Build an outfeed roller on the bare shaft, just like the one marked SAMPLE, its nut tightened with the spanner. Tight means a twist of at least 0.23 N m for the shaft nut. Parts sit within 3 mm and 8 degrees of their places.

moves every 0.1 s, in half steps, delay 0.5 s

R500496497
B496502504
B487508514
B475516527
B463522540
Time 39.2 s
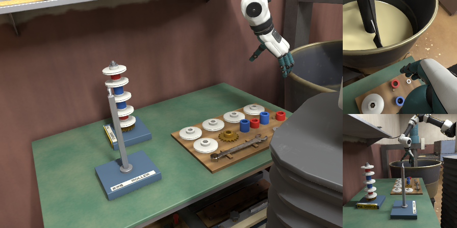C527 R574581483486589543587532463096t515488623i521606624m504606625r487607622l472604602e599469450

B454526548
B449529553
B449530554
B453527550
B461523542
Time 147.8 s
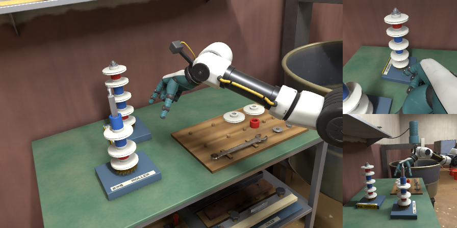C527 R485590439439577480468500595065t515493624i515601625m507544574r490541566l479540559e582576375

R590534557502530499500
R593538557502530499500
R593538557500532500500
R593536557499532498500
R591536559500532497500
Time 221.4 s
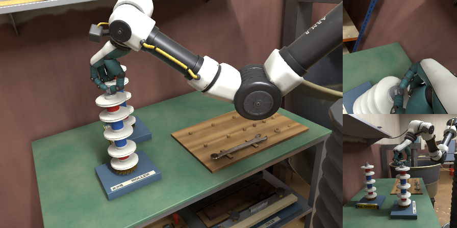C527 R454567418500600499429500570005t518533605i518561607m507544565r491540558l479540552e535561385

R505498496500500500500
hold
Rt499504499
Rt500502500i501497499
R505498496499496498500t500499500i500501500
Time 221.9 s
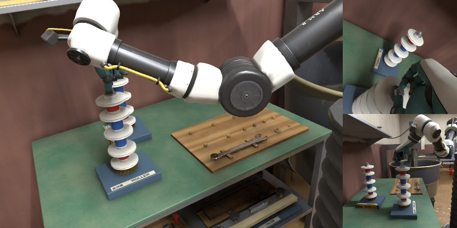C527 R454567418500600500485500599005t518533605i518561607m507545563r490542556l478541551e529554379

R503498498499468498500t500497500i499503500
R503498498499424498500t500496500i499504500
R502498499500390500500t500496500
R501496502501376502500t500498500
R498496501500372503500
R497496500498372501500
R498494497498374501500m500499502r500499502l500499501
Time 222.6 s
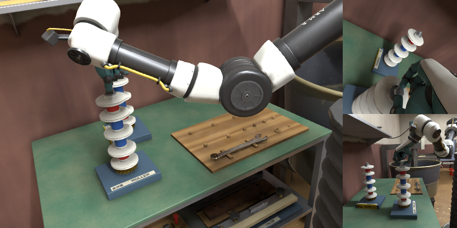C527 R454567418501600500473501596008t518531605i518563607m507545563r490543556l478542551e531557380

R498494497498374501500t499499500i500501500m500499506r500499504l500499503
R499494496498374501500t499499501m500499508l500499503
R500494497497374500500m500499507r500499506l501499505
R500494497497380500500m499500505
R500494497496388501500m499500504r500499505l500500503
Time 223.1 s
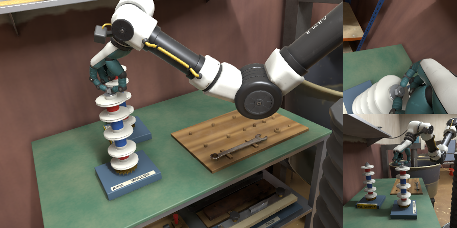C527 R454568418501600500404501528012t518529605i517565607m507545563r490543556l478542551e541563399

R499494496496404501500t500505500i500495500r500500503l500499503
R500494497498440501500
R502494496r500500501
R505496496500500500500t500499500i500500499
R505494496500512500500t500501498i501498498m500501499r500500499l501501499
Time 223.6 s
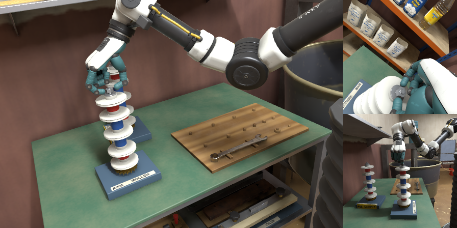C527 R453568418501600501426501433012t518528606i517566607m506543572r490541563l479540557e536549413

R503496498500546500500t500504497i501495497m500500497r500500497l501501497
R503498500500578500500t500501499i500498500
R504498499500606500500t500502500i500498500m500500497r500500497
R506496501500616500500t501502500i500498500m500500497r500500497l500500498
R506496498501622502500t501503499i501496499m500500497l500500498
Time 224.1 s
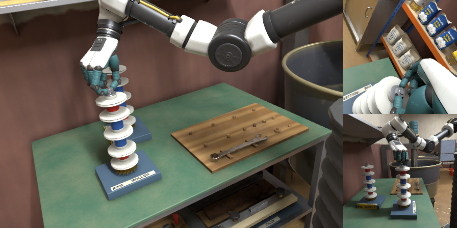C527 R453567418501600500452500412008t518530607i518563607m506543574r490540566l478539559e531543412

R506498498503624500500i501495498m500500497r500500497l500501498
R505498496502626499500t500503498m500500497r500501497l501501498
R505498496502626499500t500504498i501494497m501500497l501501498
R506498495502626499500m501500497r500501497l500501498
R506498495502626499500t500505499i501493497
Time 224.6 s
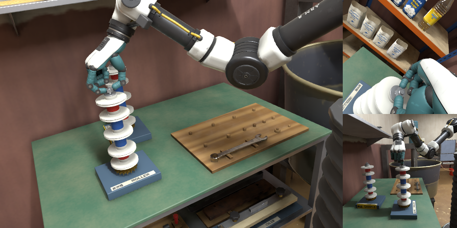C527 R453567418501600499406500466006t518532606i518562607m506543569r490540561l479540555e542559409

R506498495502626499500i501492497m500501498r500501498l500501498
R506498495502622499500t500504499i501493497
R506498495502590499500t500502499i500497499l501500500
Rt500500499i500501500m500499501r500499501l500499501
R505498496500478497500t500497501i500503500
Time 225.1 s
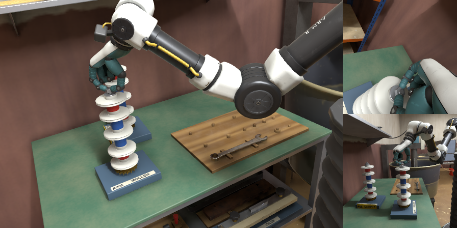C527 R454567418500600499423500564004t518533605i518562607m507543565r490541558l479541552e536562386

R503498498500422497500t500496500i500504499l500500501
R501498502499386498500
R500496503500376500500i500502500
R498494501498374501500m500500501
R498496497498372501500t499499501m500500504r500500502l500499502
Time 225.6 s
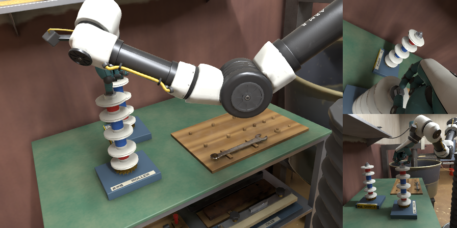C527 R454567418500600500483500599005t518533605i518562608m507544564r490541557l478541552e530556379

R498496497498374501500i499500500m500500506r500499506l500498505
R498496497498372501500t499499501m500500506
R500494497498374501500m499501506l500500503
R500494497497376500500t500499500r500500502l500500502
R499494496496382501500r500500502
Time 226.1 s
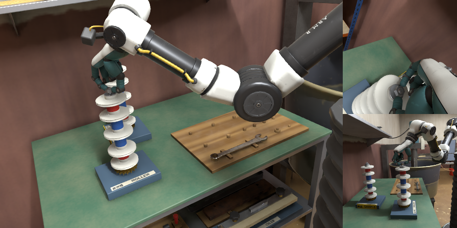C527 R454568419501600500411501546011t518529605i518566607m507543565r490541558l478541552e540564395

R499494496496390501500m500500501l501499502
R499494496497408500500t500505500i500496500r500500502
R502492496498444501500
Ri500495500
R504496499500500500500t500498500i500499500
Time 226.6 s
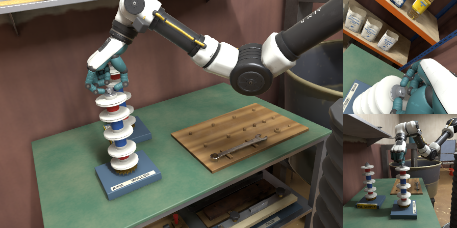C527 R453568418501600501415502447012t517528606i517566607m506544573r490540564l478540558e538553412

R503496498500516500500t500500499i500499499m500500499r500501499
R503496498500548500500t501503498i501497498m500500497r500500497l500500497
R504496499500582500500t501505498i501495498l501500497
R506496501500606500500m500500497r500500497
R506496498500618500500t500504499i500495499m500500497r500500497l501501497
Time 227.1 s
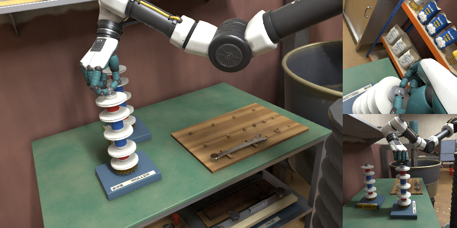C527 R453567418500600500453500412007t517531607i518563608m506543574r490540566l479539559e531543412

R506498498500622500500i501494498m500500497
R506498498502626499500i501494497m500500497r500500497
R506498498502624499500t500505498i501492496m500500497r499500497l500500498
R506498498502626499500m500500497l500500498
R506498498502626499500m500500497r500501497l500500498
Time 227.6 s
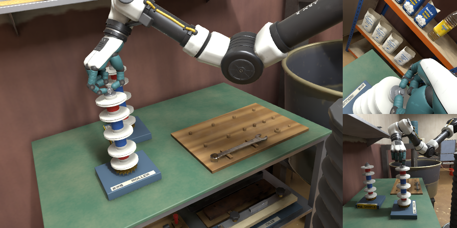C527 R453567418501600500414500449005t518533605i518561607m506543570r491540563l479539556e541556412

R508498497502626499500i501492497r500501498l500501498
R506498495503624498500i501493497m500501498
R506498495503622498500r499501499
R506498495503588498500
R506498495502544499500t500504499i501494497m500501499r500502499l500501500
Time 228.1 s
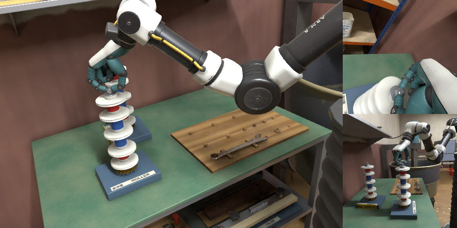C527 R453567418500600499408500539004t518533605i518561608m506544566r490540559l479540553e540564395

hold
Rt500503499
hold
R503496498500500500500t499503499
hold
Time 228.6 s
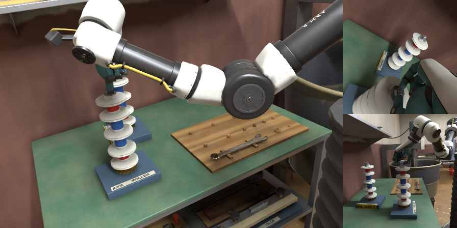C527 R454567418500600500483500598005t518533606i518561608m506545563r490541557l479541551e529554379

hold
hold
R503496498500500500500
hold
hold
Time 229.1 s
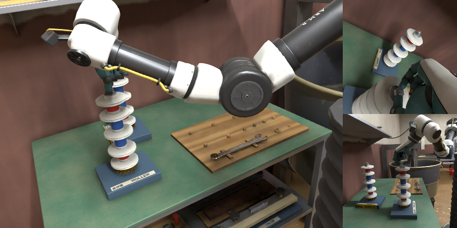C527 R454567418499600500485499599006t518533606i518561608m506545562r490543556l478542551e529554379

hold
R502498496499498498500t499503499i501496498
R504498495499488498500t500501499i500498499
R504500495499450498500t500499500i500501500
R503500498499408498500t500497500i499503500
R502498499500382500500t500494502i500504500
R501496502501374502500t500496500
R500496500500376503500
R497496500498374501500
R497494500498374501500m500499504r500500503l500498502
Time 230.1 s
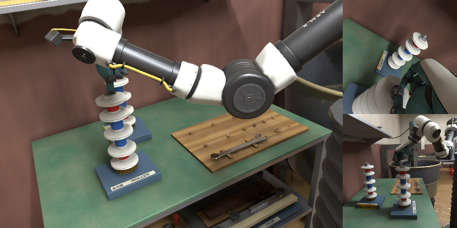C527 R454568418501600499458501591008t518532606i518563608m506545562r490543556l478542551e532559381

R499494498498374501500t499500500m500498507r500499504l501497503
R500494497498374501500i499501500m500499508r500498507l500498505
R499494496497376500500m500499507
R498494497496384501500m500500505r499500504l500500503
R498494497496394501500r500500502
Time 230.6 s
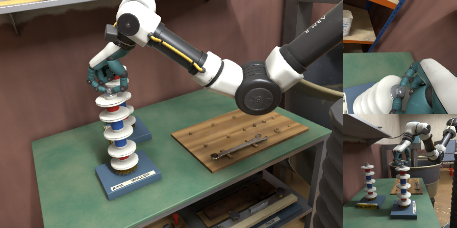C527 R453568418501600500401501510013t518528606i518566608m506545563r490543557l478541551e541563401

R500494497498418501500t500505500i501495500r500499503l501500503
Rm500500501r500499502
Ri501495500
Rt500499500i500500499
R503496498500524500500t500501499i500498498m500500499r500500499l500500499
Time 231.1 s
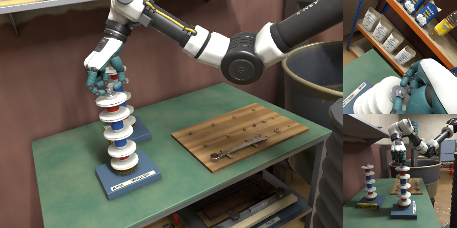C527 R453568418501600500431501428012t517528606i517567608m506543573r490541564l478539557e537551412

R504496499500560500500t501504498i501495497m500500497r500500497l500500497
R506498501500592500500t501506497
R506496501501610502500t501507497i501494498m500500497r500500497
R506496498501620502500t500505498m500500497r500500497l501501498
R506496498500624500500t500505499m500500497l501501498
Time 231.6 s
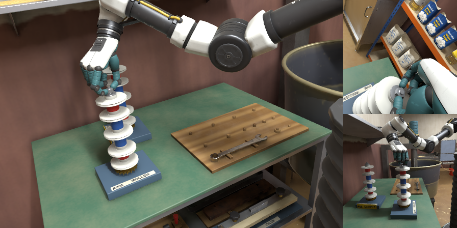C527 R453567418501600500449500414008t517530606i518563607m506543574r490540566l479539559e531544412

R505498496500624500500i501493498m500500497r500500497l501501498
R506498498500624500500i501493497m500500497r500500497l500500498
R506498498502624499500m500500497l500500498
R506500498502626499500m500500497r500501497l500500498
R506500495502626496500
